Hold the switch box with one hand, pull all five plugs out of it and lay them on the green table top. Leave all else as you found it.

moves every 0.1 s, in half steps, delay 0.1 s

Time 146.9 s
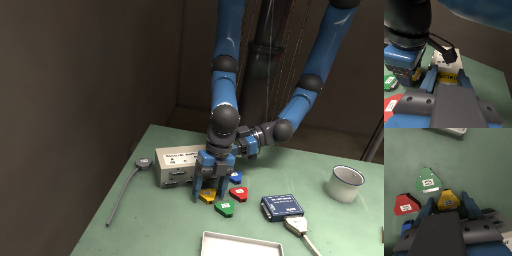C531 R525646396492597479405486473068e536583487 L526626426406524477476500597050e625598505

hold
R499486498 L501520504
R500464503500500500526 L504500505504500489540
R497442502 L511484504501500492540
R494426499 L519466505499500496540
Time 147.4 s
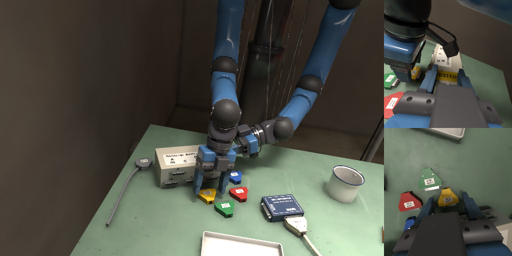C531 R525640397492597479405486473068e536584489 L527625427406527478477499597050e625599506

R488416497 L537458512502500499540
R482418496 L552456515500500500540
R481430495 L558462515500500500533
R482446494 L554470513500500500500
R486466496 L540478509
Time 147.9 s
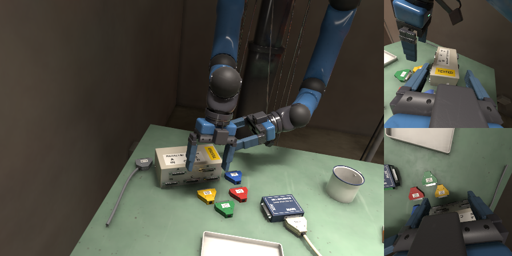C531 R522620396492597478405486473094e534581486 L538615429407528477476500597089e632603512

R490480497 L527486505
R494490499 L514494504
hold
R500500500 L498498501
hold
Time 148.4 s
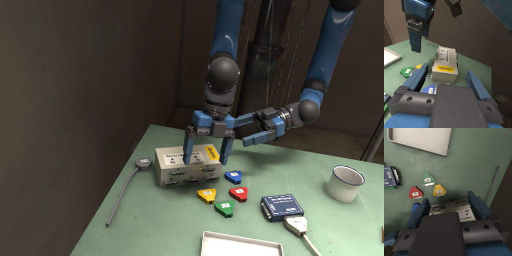C531 R519615395492597479405486473094e533579484 L545612431407528477476500597094e635605515

hold
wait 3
R501498504
R502496506
hold
hold
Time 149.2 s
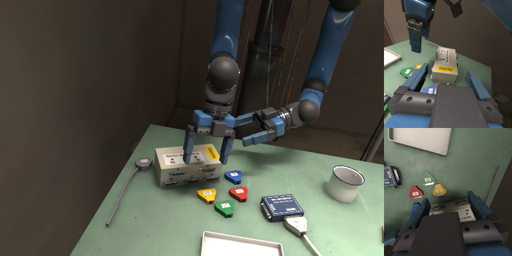C531 R520615395492597479405486473094e533579484 L544612431407528477476500597094e635605515

hold
hold
hold
hold
hold
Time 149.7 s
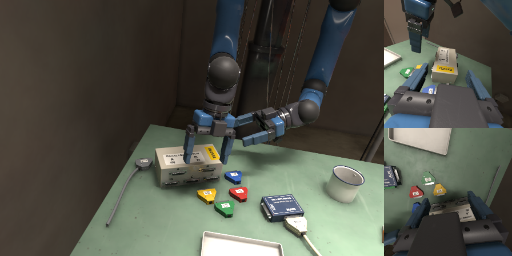C531 R520615395492597479405486473094e533579484 L544612431407528477476500597094e635605515

hold
hold
hold
hold
hold
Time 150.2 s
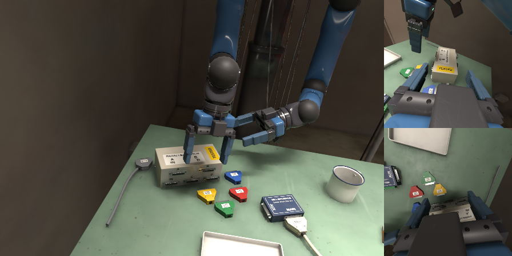C531 R520615395492597479405486473094e533579484 L544612431407528477476500597094e635605515

done
